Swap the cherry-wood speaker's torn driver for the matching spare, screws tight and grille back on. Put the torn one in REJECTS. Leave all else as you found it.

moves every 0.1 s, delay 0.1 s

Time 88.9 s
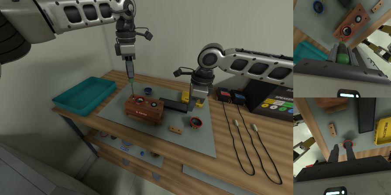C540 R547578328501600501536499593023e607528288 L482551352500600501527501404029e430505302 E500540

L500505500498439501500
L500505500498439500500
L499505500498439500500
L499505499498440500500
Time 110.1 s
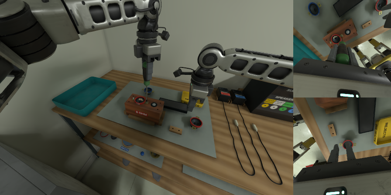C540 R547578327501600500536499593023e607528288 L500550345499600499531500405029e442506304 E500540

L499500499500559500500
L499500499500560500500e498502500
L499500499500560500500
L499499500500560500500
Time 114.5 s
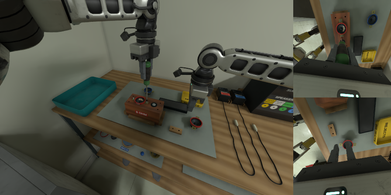C540 R547578327501600500536499593023e607528288 L499550346500600500572500570029e443499301 E500540

L501500500500560500500
L501500499501560500500
L501500499501560500500
L501500499500560500500
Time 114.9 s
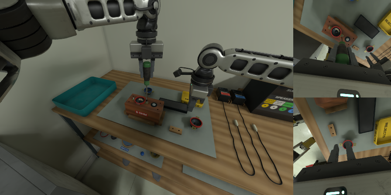C540 R547578327501600500536499593023e607528288 L499550346500600500599500487029e442503302 E500540

L501500499500559500500e500504501
L500500499500559500500
L500500498500560500500
L500500499500560500500
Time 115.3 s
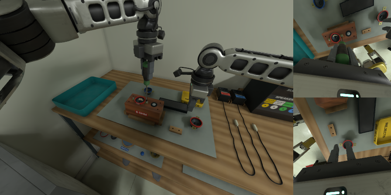C540 R547578327501600500536499593023e607527288 L500550345499600500552500414029e442505303 E500540

L500500499500560500500
L499500499500560500500
L499500499500560500500
L499499500500559500500
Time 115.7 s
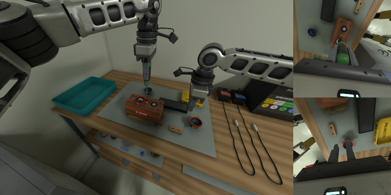C540 R547578328501600500536499593023e607527288 L499550345499600500465500406029e442508304 E500540

L499500500500559500500
L499500500500560500500e497502500
L499501500500556500500
L499505500501535500500
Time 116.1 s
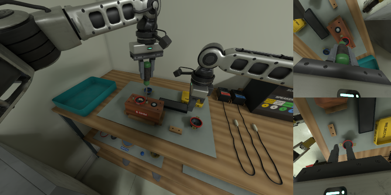C540 R547578327501600500536499593023e607527288 L499550345499600500409500458029e441510305 E500540

L499509500500508500500
L500507500500477500500
L501507500499453501500
L501506500499442501500
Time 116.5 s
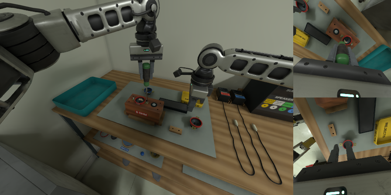C540 R547578328501600501536499593023e607528288 L499551345500600501400500493029e440511306 E500540

L501506500499439501500
L500506501499439500500
L500506501499439500500
L500506501499439501500e503495498
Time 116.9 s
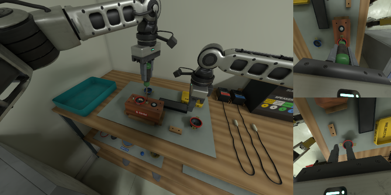C540 R547578328501600501536499593023e607528288 L499552345500600501448501414029e441509305 E500540

L500506501498439501500e504494498
L500506501498439501500
L500506500499439501500
L500506500499439501500
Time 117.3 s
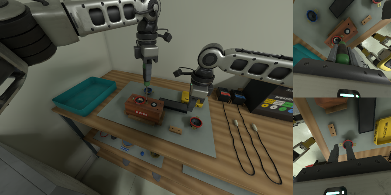C540 R547578328501600500536499593023e607528288 L500551346500600500535500406029e442506304 E500540

L499506500498439500500
L499506500498439500500
L499506500498440500500
L500506500498440500500
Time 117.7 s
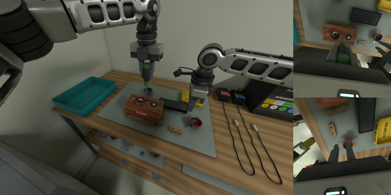C540 R547578328501600501536499593023e607528288 L499551346501600500595500470029e442504303 E500540

L500506499498439500500e501492496
L500506499499439500500
L500506499499439500500
L500506499498439500500
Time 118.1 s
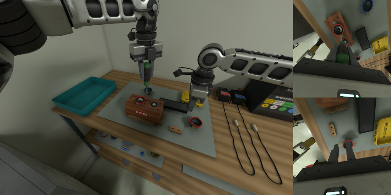C540 R547578328501600500536499593023e607528288 L499551346501600501583499555029e442500302 E500540

L500506499499439499500
L500506499499440500500
L500506500499444500500
L501506500499464500500
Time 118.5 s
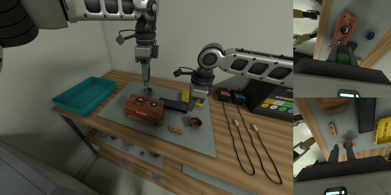C540 R547578328501600501536499593023e607528288 L499551346501600501509499600029e443497300 E500540

L500506500500486500500
hold
hold
L500500501499501500500
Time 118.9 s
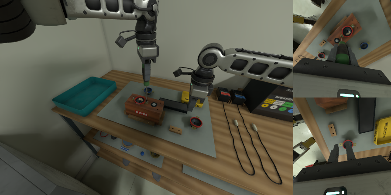C540 R547578328501600501536499593023e607528288 L499551346500600501478499597029e443495299 E500540

L501496501499506500500
L501495500500525500500
L501497500501545500500
L500500501500555500500
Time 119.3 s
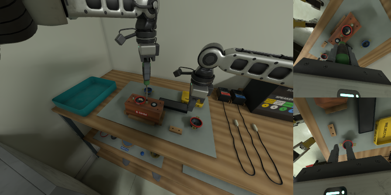C540 R547578327501600500536499593023e607527288 L499550346500600500495500600029e443496299 E500540

L501500501500558500500
L501500500500560500500
L501499500501560500500
L501500500500559500500
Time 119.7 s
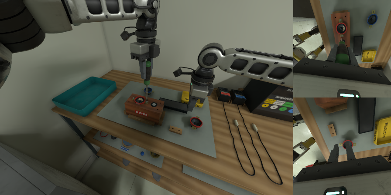C540 R547578327501600500536499593023e607527288 L499550346500600500564500577029e443500301 E500540

L501500500500560500500e501505502
L501500499500560500500
L501499499501560500500
L501500499500560500500
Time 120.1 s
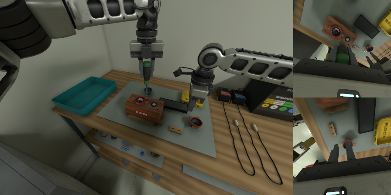C540 R547578327501600500536499593023e607527288 L499550346500600499600500498029e443503302 E500540

L500501499500559500500
L500500499500559500500
L500500499500560500500
L500500499500560500500
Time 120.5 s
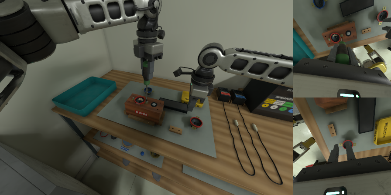C540 R547578327501600500536499593023e607527288 L500550345500600499561500421029e442506304 E500540

L500500499500560500500
L499500499500560500500
L499500499500560500500e498503501
L499500499500560500500
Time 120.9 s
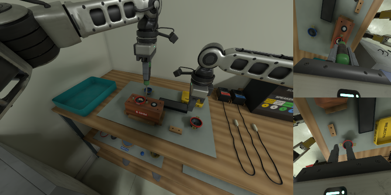C540 R547578327501600500536499593023e607527288 L499550345499600500465500406029e442508305 E500540

L499500500500559500500
L499500500500559500500
L499500500500556500500
L499505500500535500500
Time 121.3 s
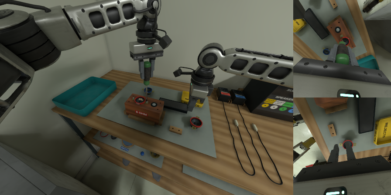C540 R547578327501600500536499593023e607527288 L499550345499600500405500469029e441510305 E500540

L500509500500508500500
L500508500500477500500
L501507500499453501500
L501506501499442501500e502495498
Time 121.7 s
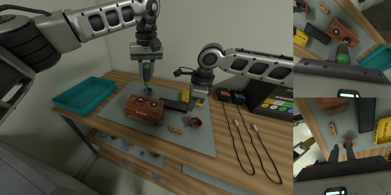C540 R547578328501600501536499593023e607528288 L499551345500600501400500493029e440512306 E500540

L500506501499439501500
L500506500499439500500
L500506500499439501500
L500506501499439501500
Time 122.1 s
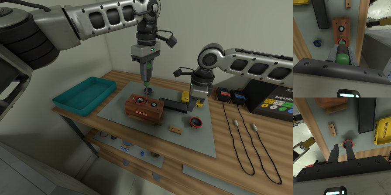C540 R547578328501600501536499593023e607528288 L499551345500600501448501414029e441509305 E500540

L500506501498439501500
L500506501498439501500
L499506500498439501500
L499506500499439501500e501494498
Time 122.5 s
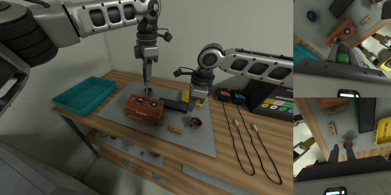C540 R547578328501600500536499593023e607528288 L500551346500600500535500406029e442507304 E500540

L499506500498439500500e501494498
L499506500498439500500e501495498
L500506500498439500500
L500506499498439500500
